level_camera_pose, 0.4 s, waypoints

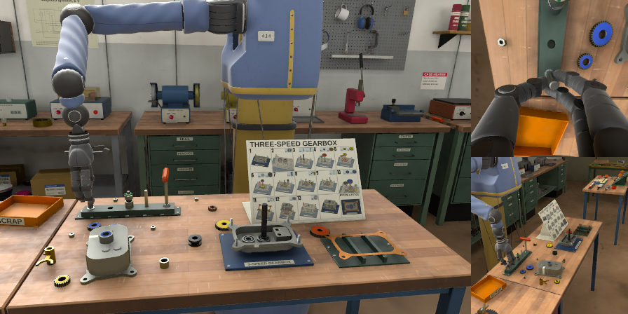R -469 485 1048, 6 99 -8, 15 -9 -98, 0, tips 0 -12 175, 15 17 178, -15 2 175. Base. Camera 552, 1 31 95, 100 -2 0
R383621512506599492515491402000t500500500i500500500m500500500 B500500500

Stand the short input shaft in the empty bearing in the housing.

R383620512t500514494i500482493m500495498
